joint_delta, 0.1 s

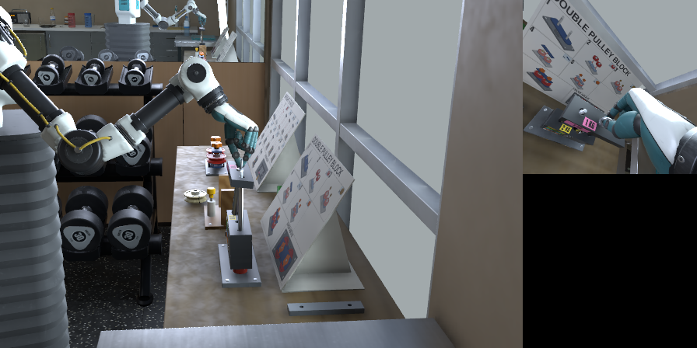R joints 33 27 94 7 -94 12, 537 -450 265, -6 -16 -99, 94 -35 0, 0, tips 15 45 123, 17 51 124, 6 45 63, -10 43 56, -22 42 51. Torso joints 447. Base. Camera 79 -1732 661, 35 89 -30, 93 -36 2

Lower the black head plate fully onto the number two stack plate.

R493509510519508489501t504527485i504475485m500500500r500500500l500500500 B500500500
